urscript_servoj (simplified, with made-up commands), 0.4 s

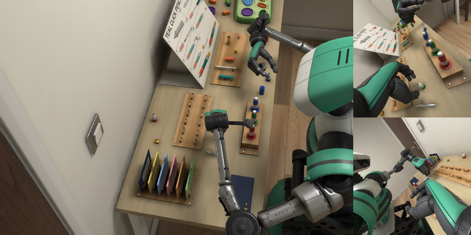R joints 2 51 32 116 141 -101 16, 304 -263 171, -71 65 -26, 68 73 -1, 12, tips 15 28 125, 15 67 126, 6 43 74, -10 40 66, -21 40 59. L joints 88 36 -67 113 87 -70 -10, 454 -30 78, 1 0 -100, -12 99 -1, 33, tips 15 -23 124, 23 -71 125, 6 -71 125, -10 -40 66, -22 -39 59. Torso joints 128. Base. Camera 352 859 1298, 18 -60 -78, -98 -21 -6
right: servoj([0.0293, 0.8948, 0.5650, 2.0284, 2.4609, -1.7658, 0.2732])
right: rq_move(223)
right: set_thumb([0.015, 0.028, 0.125])
right: set_index([0.015, 0.067, 0.126])
right: set_middle([0.006, 0.043, 0.074])
right: set_ring([-0.010, 0.040, 0.066])
right: set_little([-0.021, 0.040, 0.059])
left: servoj([1.5410, 0.6259, -1.1663, 1.9764, 1.5190, -1.2208, -0.1809])
left: rq_move(167)
left: set_thumb([0.015, -0.023, 0.124])
left: set_index([0.023, -0.071, 0.125])
left: set_middle([0.006, -0.071, 0.125])
left: set_ring([-0.010, -0.040, 0.066])
left: set_little([-0.022, -0.039, 0.059])
set_torso([0.128])
set_base([0.000, 0.000, 0.0000])

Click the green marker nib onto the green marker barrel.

right: rq_move(224)
right: set_index([0.015, 0.066, 0.126])
left: servoj([1.5285, 0.6073, -1.1788, 1.9524, 1.5125, -1.2123, -0.2091])
left: rq_move(166)
left: set_thumb([0.015, -0.022, 0.124])
left: set_little([-0.021, -0.039, 0.059])
set_base([0.000, 0.000, 0.0001])
